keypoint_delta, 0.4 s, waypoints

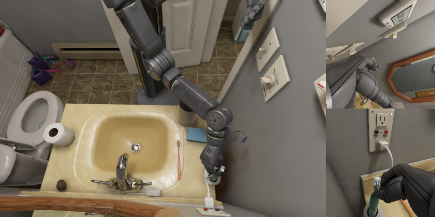R 163 675 57, 41 81 -41, -71 0 -70, 0, tips 12 32 104, 20 47 106, 5 43 105, -8 35 50, -18 34 46. L 161 275 396, -83 -10 -55, -48 -37 79, 81, tips 13 10 103, 18 -89 104, 3 -89 105, -11 -90 102, -24 -88 86. Camera 1641, -5 91 41, 100 5 0

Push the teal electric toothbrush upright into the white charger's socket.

R499499505497499497503499503t502505498i499494497m500499500r500500501l500500499 L500500500
